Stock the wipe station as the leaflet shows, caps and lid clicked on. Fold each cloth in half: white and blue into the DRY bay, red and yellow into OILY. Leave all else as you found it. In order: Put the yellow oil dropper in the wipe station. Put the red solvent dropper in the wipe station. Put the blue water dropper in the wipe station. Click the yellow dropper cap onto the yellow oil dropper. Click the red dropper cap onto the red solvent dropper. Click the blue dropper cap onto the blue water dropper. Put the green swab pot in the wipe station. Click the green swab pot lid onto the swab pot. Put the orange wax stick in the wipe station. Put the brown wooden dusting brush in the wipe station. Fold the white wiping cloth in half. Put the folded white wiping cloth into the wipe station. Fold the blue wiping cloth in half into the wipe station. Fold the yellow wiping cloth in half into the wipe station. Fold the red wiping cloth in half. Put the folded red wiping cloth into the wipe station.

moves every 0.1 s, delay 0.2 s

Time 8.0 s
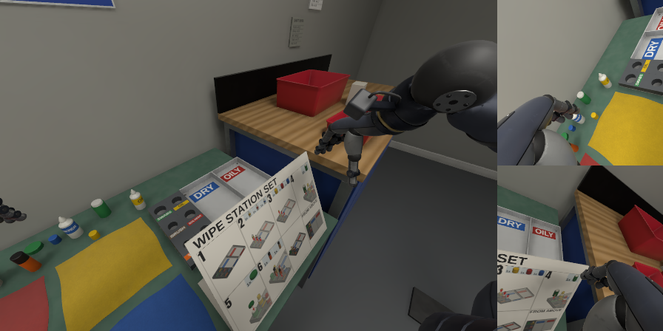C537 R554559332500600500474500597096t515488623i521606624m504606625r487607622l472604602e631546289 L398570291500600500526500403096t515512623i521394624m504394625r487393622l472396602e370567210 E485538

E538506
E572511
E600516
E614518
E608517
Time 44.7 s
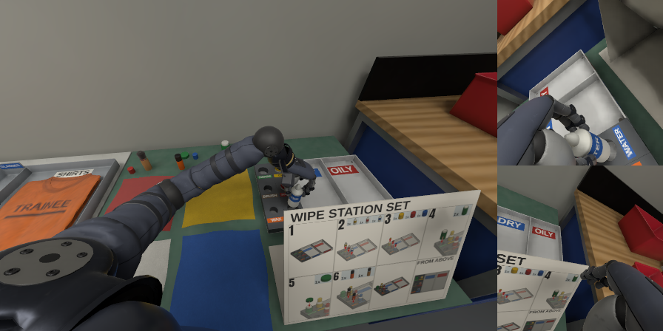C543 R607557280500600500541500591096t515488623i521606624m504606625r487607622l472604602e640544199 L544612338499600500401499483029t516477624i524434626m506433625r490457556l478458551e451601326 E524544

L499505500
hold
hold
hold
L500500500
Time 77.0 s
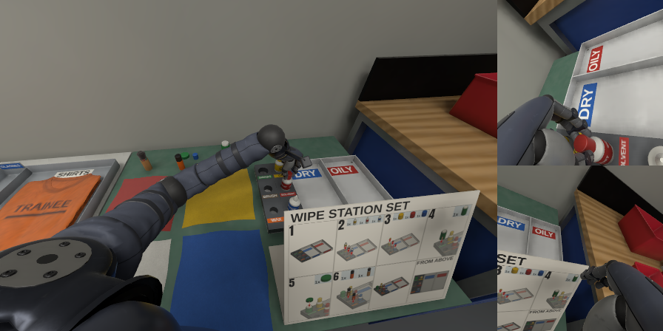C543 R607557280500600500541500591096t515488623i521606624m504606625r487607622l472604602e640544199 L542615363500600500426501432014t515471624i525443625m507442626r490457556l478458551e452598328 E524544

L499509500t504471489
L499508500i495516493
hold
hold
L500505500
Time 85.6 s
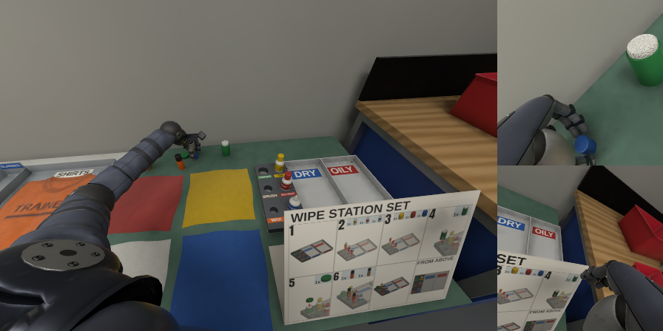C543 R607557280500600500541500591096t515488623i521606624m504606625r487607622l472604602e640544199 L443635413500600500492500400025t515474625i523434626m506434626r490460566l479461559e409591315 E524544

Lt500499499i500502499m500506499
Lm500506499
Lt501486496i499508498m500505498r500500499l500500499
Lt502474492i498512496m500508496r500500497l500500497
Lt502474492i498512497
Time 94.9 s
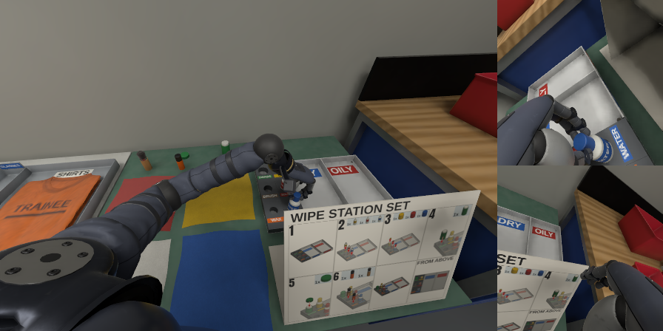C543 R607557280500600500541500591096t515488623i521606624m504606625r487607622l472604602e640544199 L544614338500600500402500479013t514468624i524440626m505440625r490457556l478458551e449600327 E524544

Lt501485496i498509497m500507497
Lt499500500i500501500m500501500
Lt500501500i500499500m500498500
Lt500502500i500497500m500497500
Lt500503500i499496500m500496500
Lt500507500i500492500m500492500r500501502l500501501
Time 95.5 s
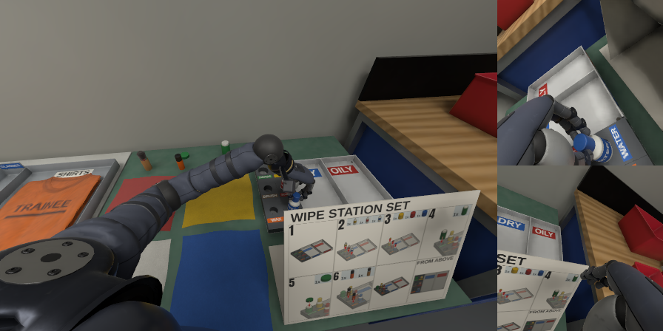C543 R607557280500600500541500591096t515488623i521606624m504606625r487607622l472604602e640544199 L544614338500600500402500480017t514470625i524438626m505439626r490457556l478458551e449600327 E524544

Lt501513499i500485499m501485500r500502506l501503503
Lt501510500i500488500m501488500r500501504l500501504
Li500493500m501493500r500503504l500501503
Li500499500r500501505l500501506
hold
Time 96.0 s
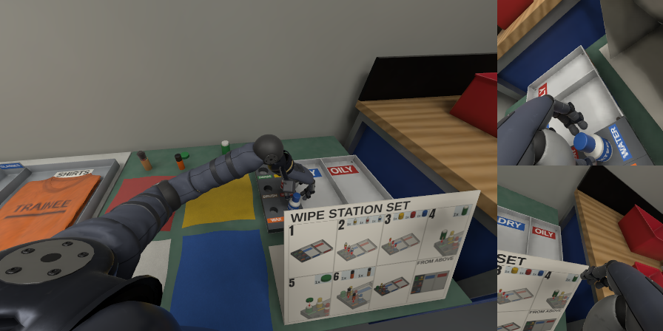C543 R607557280500600500541500591096t515488623i521606624m504606625r487607622l472604602e640544199 L544615338500600500402500479044t515482624i524424626m506424626r490459560l478460554e449600327 E524544

hold
Lr500500502
Lr500500501
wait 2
L500494500t500505500i500494500m500495500
L500487500
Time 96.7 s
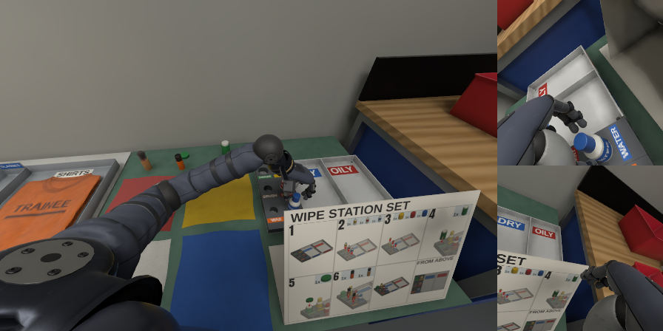C543 R607557280500600500541500591096t515488623i521606624m504606625r487607622l472604602e640544199 L544615338500600500402500480045t515483625i524424625m506423626r490460566l478461559e449600327 E524544

L498481501
L495478502
L484479506500498500500
L473484511500496500500
L464491516500496500500
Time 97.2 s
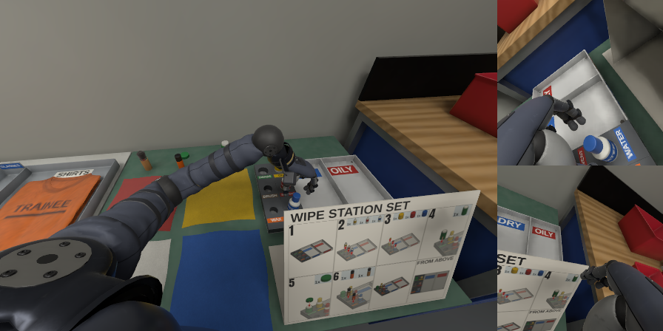C543 R607557280500600500541500591096t515488623i521606624m504606625r487607622l472604602e640544199 L542606339500600500402500479055t515488625i524418625m506419626r490460566l478461559e448596329 E524544

L461496519500495500500
L462499522500495500500
L466500525500495501500
L474501524500491501500
L481501521500486500500
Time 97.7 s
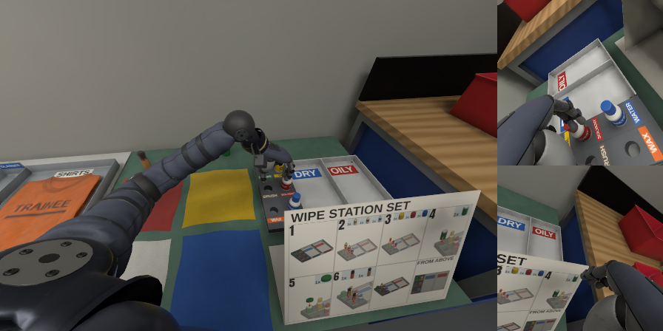C543 R607557280500600500541500591096t515488623i521606624m504606625r487607622l472604602e640544199 L523602349500600500404500470055t515488625i524418625m506419626r490460566l478461559e431593327 E524544

L483502523500484500500
L483502527500484500500
L482503530500484500500
L481503532500484500500
L481502532500484500500
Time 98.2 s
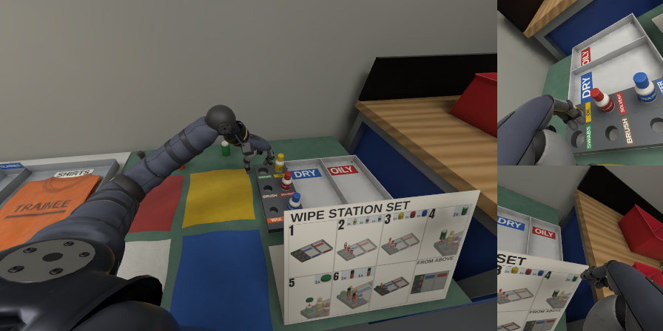C543 R607557280500600500541500591096t515488623i521606624m504606625r487607622l472604602e640544199 L512603363500600500416500446055t515488625i524418625m506419626r490460566l478461559e425591325 E524544

L482502532501484501500
L482503532501484501500
L481503531501484500500
L481503531500483500500
L481503532500483500500
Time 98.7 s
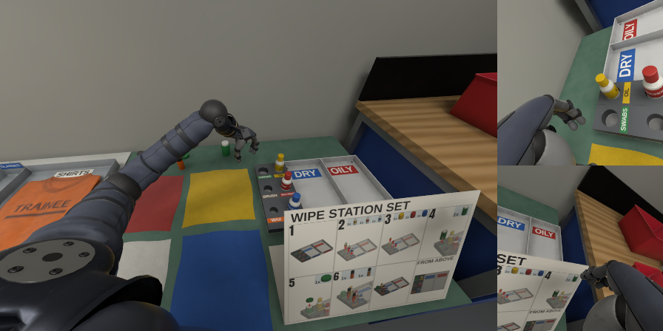C543 R607557280500600500541500591096t515488623i521606624m504606625r487607622l472604602e640544199 L502605381500600500436500423055t515488625i524418625m506419626r490460566l478461559e423590325 E524544

L482503532501484500500
L482502531501484500500
L481502531500484501500
L481503532500484501500
L482503532501484500500
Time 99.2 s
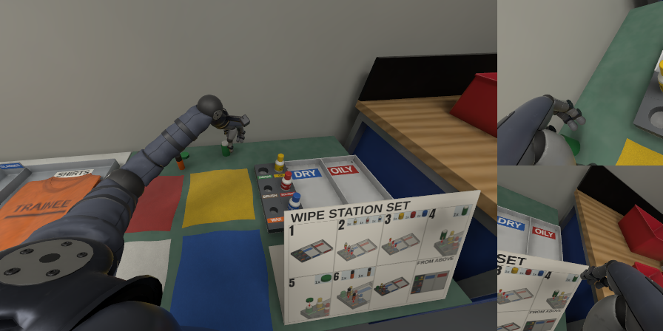C543 R607557280500600500541500591096t515488623i521606624m504606625r487607622l472604602e640544199 L491606398500600500463500407055t515488625i524418625m506419626r490460566l478461559e426588327 E524544

L483503530501484500500
L485503525501484501500
L488506519501486501500
L491513516501491500500
L492521514500496500500
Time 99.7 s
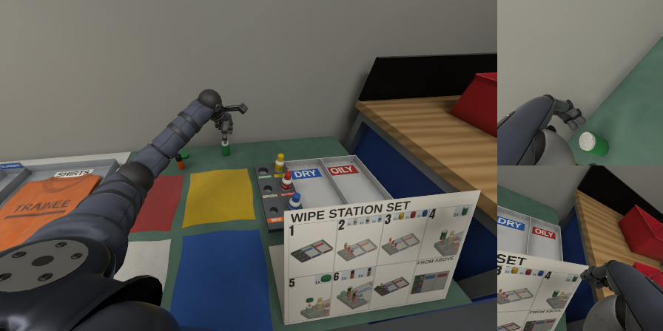C543 R607557280500600500541500591096t515488623i521606624m504606625r487607622l472604602e640544199 L482608414500600500493500400055t515488625i524418625m506419626r490460566l478461559e432586331 E524544

L494526509
L497526504
L499523501
L501518499
L500514499
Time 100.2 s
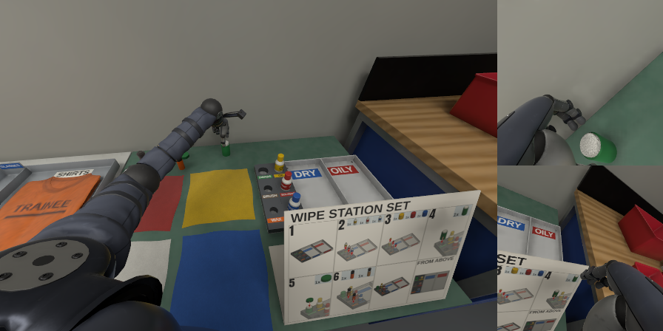C543 R607557280500600500541500591096t515488623i521606624m504606625r487607622l472604602e640544199 L479620419500600499499499400055t515488625i524418625m506419626r490460566l478461559e434590330 E524544

L500510500
L500506500
hold
hold
hold
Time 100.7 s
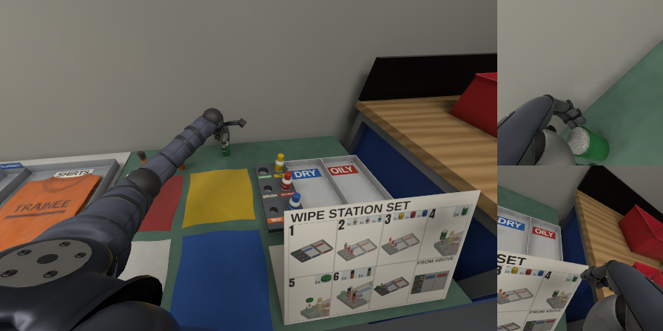C543 R607557280500600500541500591096t515488623i521606624m504606625r487607622l472604602e640544199 L479626419500600500499500400055t515488625i524418625m506419626r490460566l478461559e434592329 E524544

Lt500493500i500505500m500505500
hold
Li500505500m500505500
Lt500495500i500505500m500505500
Lt500495500i500505500m500505500
Li500505500m500505500
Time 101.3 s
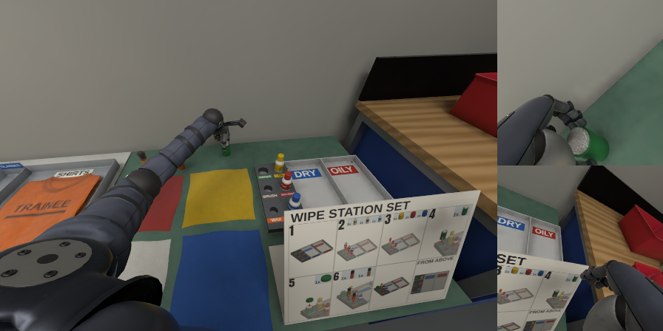C543 R607557280500600500541500591096t515488623i521606624m504606625r487607622l472604602e640544199 L479626419500600500499500400042t515481625i524424626m506424626r490460566l478461559e434592329 E524544

Lt500495500i500505500m500506500
Lt500500499i500506500m500501500
Lt500494499i500502500m500502499
Lt501485497i499505499m500505498r500499498l501499498
Lt502479495i499506498m500508497r500500497
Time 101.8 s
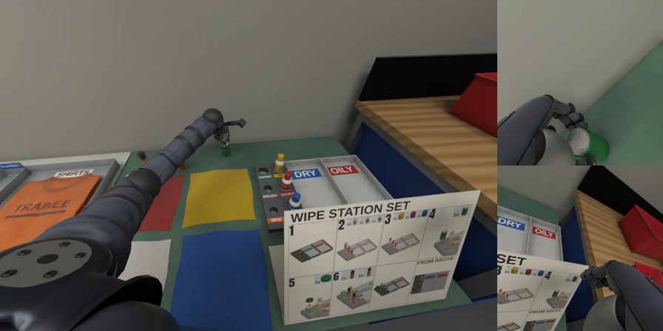C543 R607557280500600500541500591096t515488623i521606624m504606625r487607622l472604602e640544199 L479626419500600500499500400036t515480625i524429626m506429626r490460566l478461559e434592329 E524544

Lt501484496m500507498l501499497
Lt501484496i499509498m500509497r500500497
Lr500500497l501500498
Ll500500498
Lt501483496r500500497l500500498
Ll500500498
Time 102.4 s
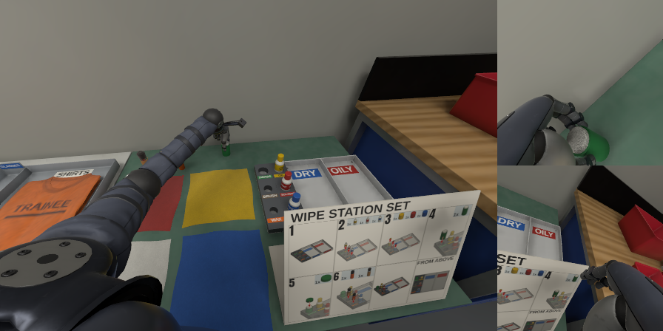C543 R607557280500600500541500591096t515488623i521606624m504606625r487607622l472604602e640544199 L479626419500600500499500400033t515477624i524428625m506429625r490460561l479460555e434592329 E524544

L500496500t501482496i499510498r500499497l500499498
L500491500m500509497l500499498
L500484500m500510497r500499498l500499498
L500479499t502481495r500499498
L504474496t502480495l500499499
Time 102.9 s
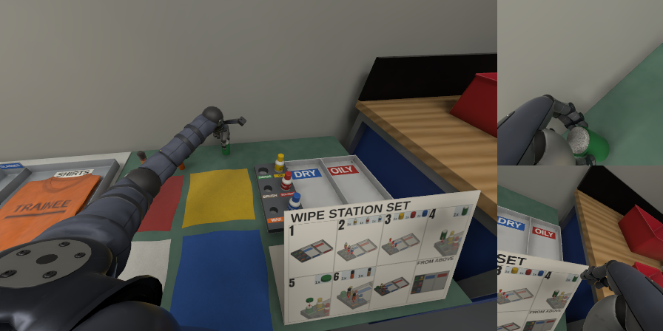C543 R607557280500600500541500591096t515488623i521606624m504606625r487607622l472604602e640544199 L479623419500600500499500400033t515477624i524429625m506429625r490459557l478459552e434591329 E524544

L511473491e500491505
L519479484i498510498r499498499e502495503
L526489479500501500500t502479495e504502500
L530497475500502500500t502479494i498511497
L531500474m499510497
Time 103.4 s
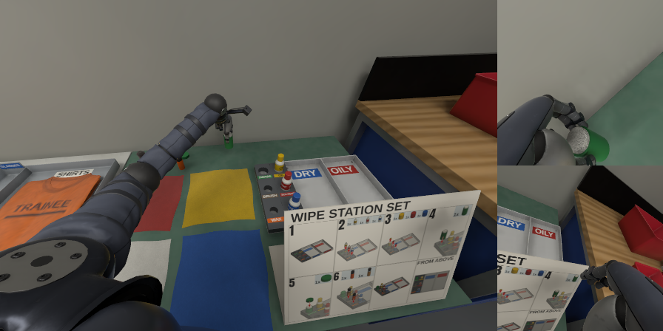C543 R607557280500600500541500591096t515488623i521606624m504606625r487607622l472604602e640544199 L487611413500600500498500400033t515477624i524429626m506429625r490457556l478458551e435588331 E524544

L531499474499501500500
L531500474499502500500
L531500475500502500500
L531500475500502500500
L530500475
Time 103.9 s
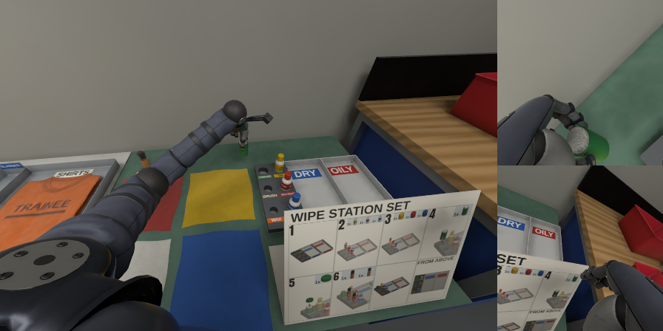C543 R607557280500600500541500591096t515488623i521606624m504606625r487607622l472604602e640544199 L504611398500600500495500400033t515477624i524429625m505429625r490457556l478458551e441592330 E524544

L528500476499501500500
L524500480500501500500
L521502482500502500500e511502500
L516507486
L510511492
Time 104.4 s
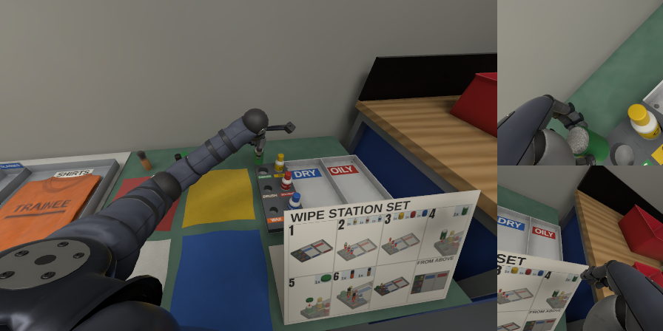C543 R607557280500600500541500591096t515488623i521606624m504606625r487607622l472604602e640544199 L518612386500600500493500400033t515477624i524429625m505429625r490457556l478458551e449595330 E524544

L506513496
L502511498
L500507499
L499503500
hold
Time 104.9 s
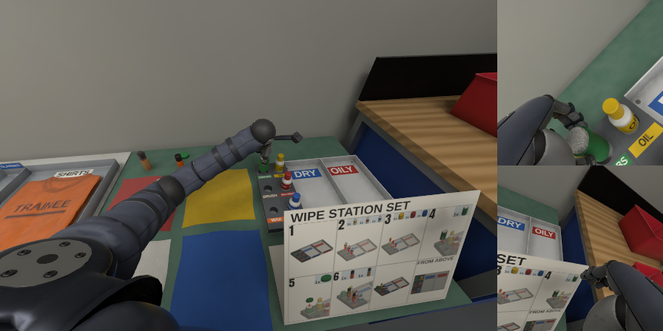C543 R607557280500600500541500591096t515488623i521606624m504606625r487607622l472604602e640544199 L521617384500600500492500400033t515477624i524429625m505429625r490457556l478458551e450598328 E524544

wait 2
L500500500
L500501500
L500503500
L500504500
L500505499
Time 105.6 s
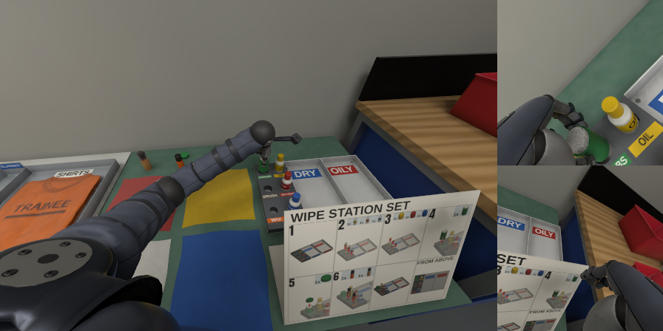C543 R607557280500600500541500591096t515488623i521606624m504606625r487607622l472604602e640544199 L521618384500600500492500400033t515477624i524429625m505429625r490457556l478458551e450598328 E524544

L500506499t501479495m501510497
L500506500
L500506500
L500506500
L500505500
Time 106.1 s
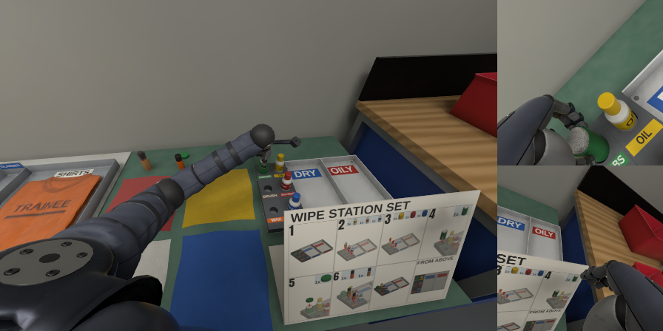C543 R607557280500600500541500591096t515488623i521606624m504606625r487607622l472604602e640544199 L521621384500600500492500400033t515477625i524429625m507429625r490457556l478458551e450600327 E524544

L500505500
L500505500
L500506500
L500506500
L499504500
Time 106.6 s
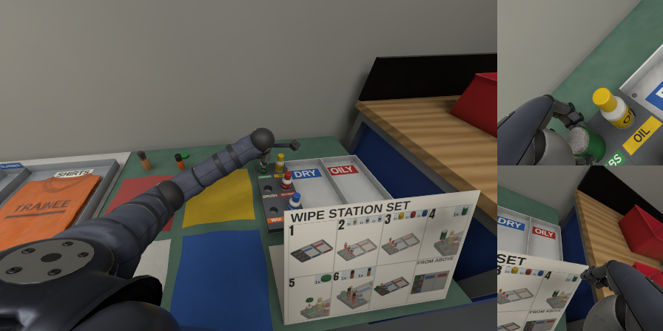C543 R607557280500600500541500591096t515488623i521606624m504606625r487607622l472604602e640544199 L522624384500600500492500400033t515477625i524429625m507429625r490457556l478458551e450601326 E524544

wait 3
Lt501489498i499505499m500505499
Lt499500500i500501500m500501500
Lt500501500i500498500m500498500
L500501500t500503500i500497500m500497500
Lt500503500i500496500m500496500
Lt500508500i500492500m500492500r500501502l500501501
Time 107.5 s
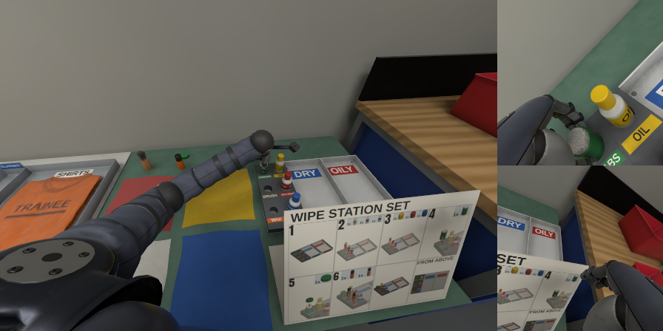C543 R607557280500600500541500591096t515488623i521606624m504606625r487607622l472604602e640544199 L521625384500600500492500400037t515479625i524428625m507428625r490457556l478458551e449601326 E524544

Lt500509500i500492500m500492500r501503503l500500503
Lr500501505l500501504
Lt500503500r500501504l501503504
Lr500499505l501502505
Lr500501505
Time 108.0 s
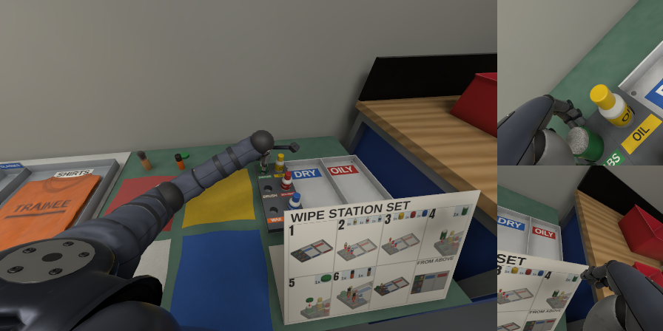C543 R607557280500600500541500591096t515488623i521606624m504606625r487607622l472604602e640544199 L521626384500600500492500400055t515488625i524418625m507419625r490459560l478459554e449601326 E524544

Lr500501504
Lr500501503l500500502
hold
hold
L500494500
L500488499
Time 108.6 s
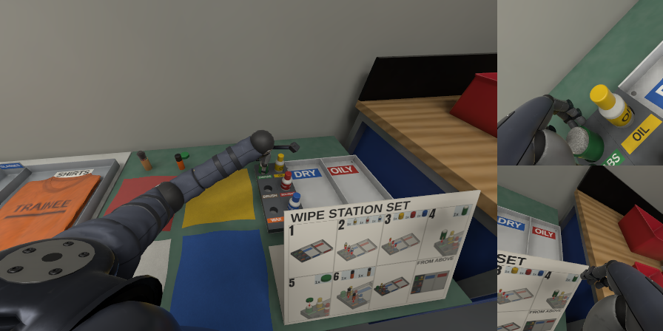C543 R607557280500600500541500591096t515488623i521606624m504606625r487607622l472604602e640544199 L521626384500600500492500400056t515489625i524418625m507418625r490460566l478461560e449601326 E524544

L500483500
L499480500
L495476502
L489475504
L478481508500497500500e486489505
